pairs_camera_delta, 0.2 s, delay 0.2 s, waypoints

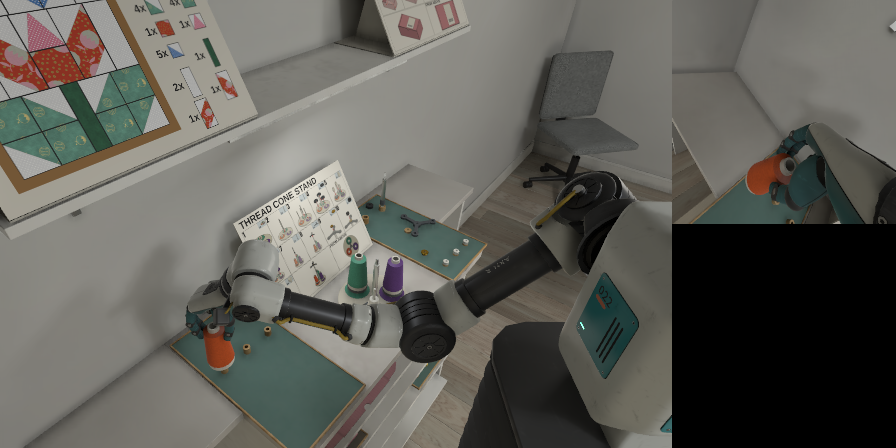R -243 216 888, -1 79 61, -97 -17 20, 37, tips 14 20 124, 24 71 126, 6 72 125, -10 43 56, -22 42 51. Base. Camera 941, 1 -80 -61

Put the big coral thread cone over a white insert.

position x=-1 y=+1 z=-1 grip=-15 thumb thumb_x=+1 thumb_y=+15 thumb_z=-3 index index_x=-1 index_y=-8 index_z=-2 middle middle_x=+0 middle_y=-8 middle_z=-2 ring ring_x=+0 ring_y=+0 ring_z=+0 little little_x=+1 little_y=-1 little_z=+1 | base forward=-67 left=-62 turn_left=+3.3
